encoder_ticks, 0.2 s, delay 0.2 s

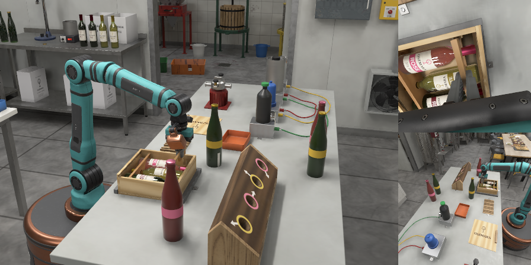R joints 17 1 101 0 77 74, 640 -174 133, 0 0 -100, 100 0 0, 8. Base. Camera 1142 -1710 938, -24 88 -40, 97 26 0
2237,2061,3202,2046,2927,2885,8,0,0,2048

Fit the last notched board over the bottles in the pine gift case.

2237,2062,3216,2046,2912,2885,0,0,0,2048
